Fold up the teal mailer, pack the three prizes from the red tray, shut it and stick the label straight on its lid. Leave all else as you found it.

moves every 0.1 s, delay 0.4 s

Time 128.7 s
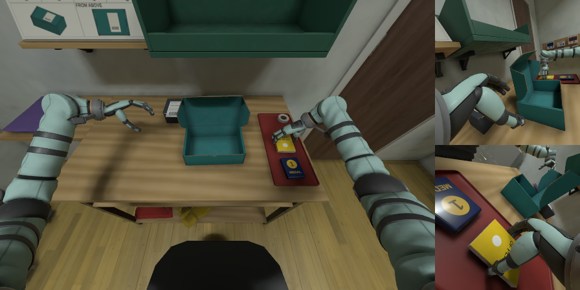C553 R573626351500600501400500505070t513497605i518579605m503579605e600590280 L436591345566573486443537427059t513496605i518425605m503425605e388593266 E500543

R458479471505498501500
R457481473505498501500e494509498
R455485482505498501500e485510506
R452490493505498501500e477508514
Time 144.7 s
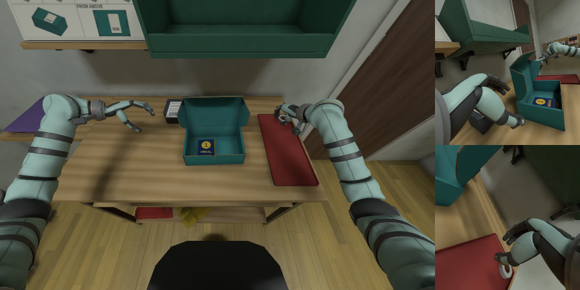C553 R570610372498595531463471588028t513519605i518560605m504560605e597601272 L437592345566573486443537427059t513496605i518425605m503425605e389593267 E500543

R520511532501513503500
R514519522501509502500
R508513511501505501500
hold
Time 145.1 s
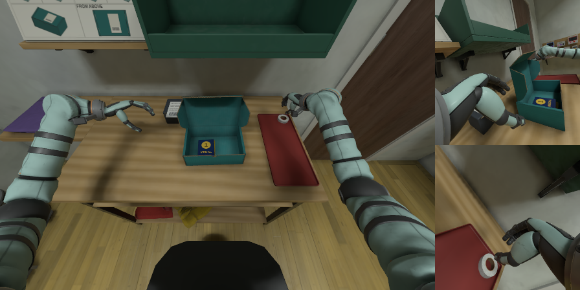C553 R582612390498595530488470595028t513519605i518560605m504560605e591593284 L437592345566573486443537427059t513496605i518425605m503425605e388593267 E500543

R500499499
hold
hold
hold
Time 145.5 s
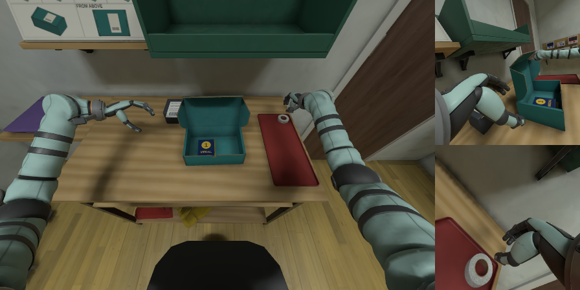C553 R586617397498595531496469595028t513519605i518560605m504560605e588590288 L437592345566573486443537427059t513496605i518425605m503425605e388593266 E500543

hold
R499498499 L500499499
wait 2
L500498499
hold
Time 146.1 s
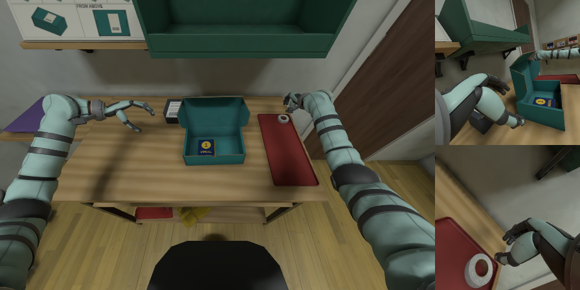C553 R586618397499595531497469595028t513519605i518560605m504560605e587590288 L437592345566573486443537427059t513496605i518425605m503425605e388593267 E500543

R501506498
R502520499
R501527499
R501525499
R500516495
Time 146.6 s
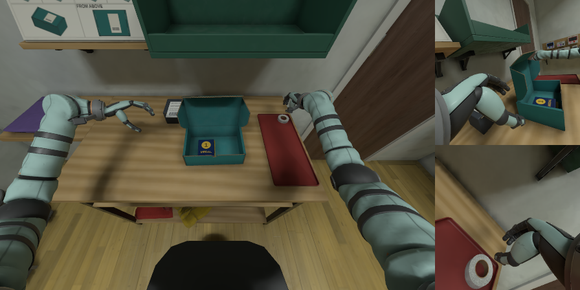C553 R586619397499595531496469595028t513519605i518560605m504560605e587591288 L436592345566573486443537427059t513496605i518425605m503425605e388593267 E500543

R500505489
R500499484
R500498483
R500499489495500500500
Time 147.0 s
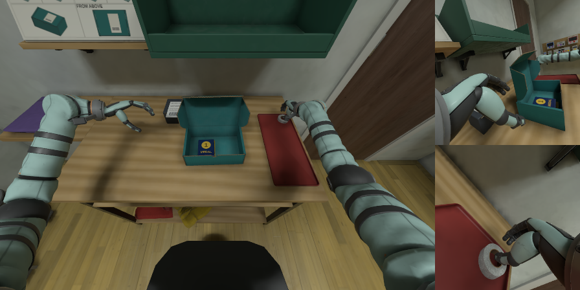C553 R586630396499595531496469595028t513519605i518560605m504560605e586593287 L436592345566573486443537427059t513496605i518425605m503425605e388593267 E500543

R500501500487500499500
R500501507482500499500
R500501509480500499500
R499499505484500499500
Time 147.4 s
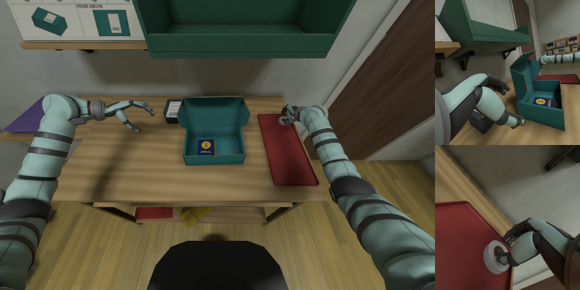C553 R586630391499596528497472596028t513519605i518560605m504559605e588597283 L436592345566573486443537427059t513496605i518425605m503425605e388593267 E500543

R499497500492500500500
R500497497498500500500
hold
R501498497
